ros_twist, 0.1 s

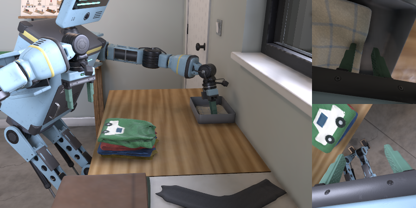R 341 -299 221, -1 -1 -100, -34 -94 1, 79. L 754 206 29, 24 -19 -95, 35 -90 27, 32. Base. Camera 920 -1174 602, -30 88 -36, 95 32 0

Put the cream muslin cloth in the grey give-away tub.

right_twist: {linear: {x: 0.000, y: 0.000, z: 0.000}, angular: {x: 0.00, y: 0.00, z: 0.00}}
right_gripper: {position: 0.079}
left_twist: {linear: {x: 0.003, y: -0.009, z: 0.003}, angular: {x: 0.00, y: 0.00, z: 0.00}}
left_gripper: {position: 0.032}
cmd_vel: {linear: {x: 0.000, y: 0.000}, angular: {z: 0.00}}
